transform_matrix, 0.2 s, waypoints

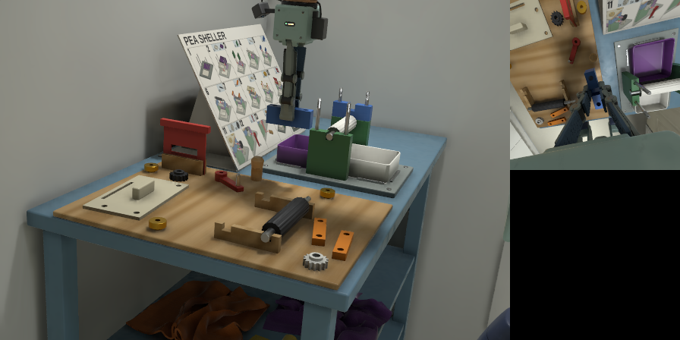R 494 -66 1024, 0 1 -100, 6 -100 -1, 19. Base. Camera 116 995 1262, 36 -88 -31, -91 -40 6
matrix: 0.998 0.062 0.004 0.494 0.062 -0.998 0.008 -0.066 0.004 -0.007 -1.000 1.024; gripper: 0.019
base: 0.000 0.000 0.000

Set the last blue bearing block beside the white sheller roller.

matrix: 0.999 0.036 -0.007 0.472 0.036 -0.999 0.002 -0.110 -0.007 -0.002 -1.000 1.050; gripper: 0.000
